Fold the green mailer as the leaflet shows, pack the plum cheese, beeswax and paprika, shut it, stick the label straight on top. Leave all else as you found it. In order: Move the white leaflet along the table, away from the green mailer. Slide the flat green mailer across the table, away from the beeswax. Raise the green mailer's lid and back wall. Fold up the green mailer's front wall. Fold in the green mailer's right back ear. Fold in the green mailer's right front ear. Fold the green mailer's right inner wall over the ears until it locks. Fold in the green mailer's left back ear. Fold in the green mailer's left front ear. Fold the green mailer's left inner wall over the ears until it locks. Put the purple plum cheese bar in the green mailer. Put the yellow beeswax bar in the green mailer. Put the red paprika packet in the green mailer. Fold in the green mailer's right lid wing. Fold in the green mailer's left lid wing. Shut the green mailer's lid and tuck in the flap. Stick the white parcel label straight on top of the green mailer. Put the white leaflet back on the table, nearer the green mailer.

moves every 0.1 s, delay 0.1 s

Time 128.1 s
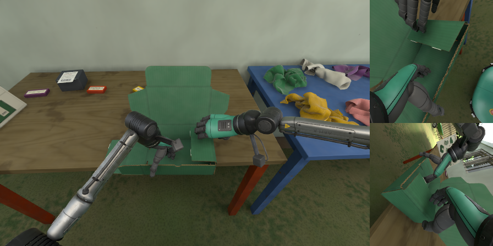C545 R528620347493586551400491500055t515512624i521582625m504581625r488583622l473584609e616551274 L485634328484594470452467419096t515510623i521395624m504393625r487393622l472396602e434603258 E498540

R508505502
R507505502
Lm501496501
R503505502i501497500
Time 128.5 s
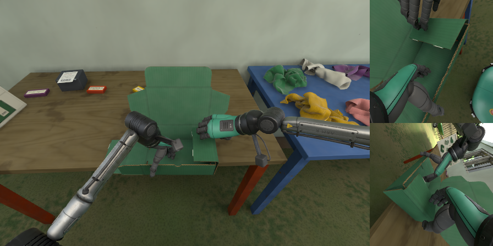C545 R530620347493586551400492500054t515512624i521579626m504581625r488583622l473584609e616551273 L485634328484594470452467419096t515510623i521395624m504394625r487393622l472396602e434603258 E498540

R503506502
R503508502i501498500
R502511502
R502512502
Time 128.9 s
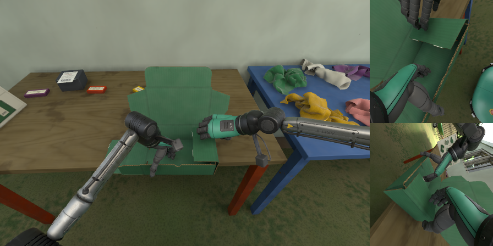C545 R530620347493586551400492500054t515512624i521581626m504581625r488583622l473584609e616551273 L485634328484594470452467419096t515510623i521395624m504394625r487393622l472396602e434603258 E498540

hold
R503507502499500498500i500496499
R503506502
hold
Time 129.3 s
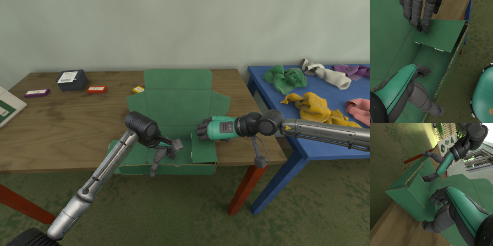C545 R530622347493586551400492500055t515512624i521583625m504581625r488583622l473584609e616552274 L485634328484594470452467419096t515509623i521395624m504394625r487393622l472396602e434603258 E498540

Ri501495500
hold
hold
Ri501494501
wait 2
Ri501493500
